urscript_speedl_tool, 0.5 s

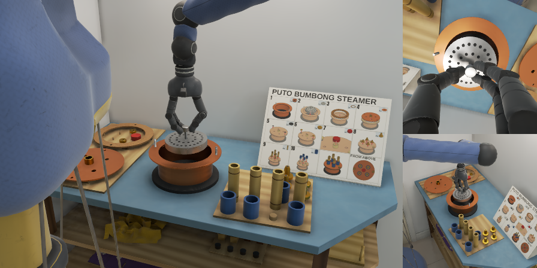R -50 506 1213, 1 100 -1, -100 1 9, 14, tips 0 -21 176, 15 17 178, -15 14 177. Base. Camera 696, 0 40 92, 100 0 0

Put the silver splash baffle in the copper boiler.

speedl(in_tool([0.000, 0.003, 0.011, 0.00, 0.00, 0.00]), a=5)
rq_move(255)
set_thumb([0.000, 0.000, 0.000])
set_index([0.000, 0.000, 0.000])
set_middle([0.000, 0.000, 0.000])
set_base([0.000, 0.000, 0.000])
